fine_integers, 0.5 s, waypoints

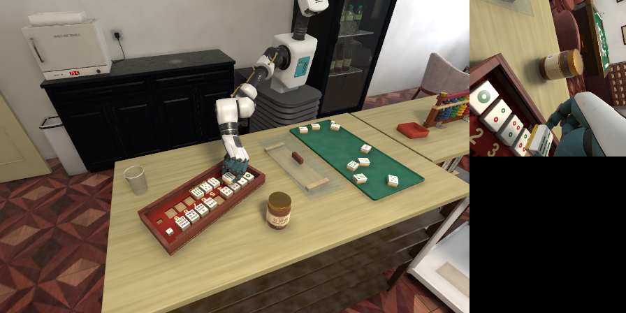R 538 -707 85, 5 -47 -88, 96 25 -9, 21, tips 15 22 124, 16 71 126, 6 45 63, -10 42 56, -22 42 51. Base. Camera 1071 -984 611, -70 39 -60, 50 86 -3
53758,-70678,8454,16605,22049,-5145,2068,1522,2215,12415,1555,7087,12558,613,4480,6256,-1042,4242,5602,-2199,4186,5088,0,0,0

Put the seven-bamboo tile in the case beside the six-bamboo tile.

53758,-70678,8454,16585,22034,-5168,626,1622,3589,12128,1717,5718,12251,615,4484,6249,-973,4173,5684,-2118,4077,5200,-687,-3484,-21
